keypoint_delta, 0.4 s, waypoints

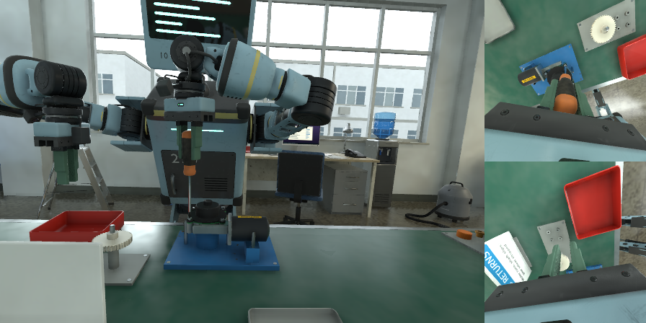R -385 131 535, 0 100 -1, -3 1 100, 19. L -117 69 550, 1 100 1, -84 1 54, 29. Base. Camera 318, 1 15 99, 100 -4 0

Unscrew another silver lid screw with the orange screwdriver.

R500500500 L500504500525499486475499514 B500500500
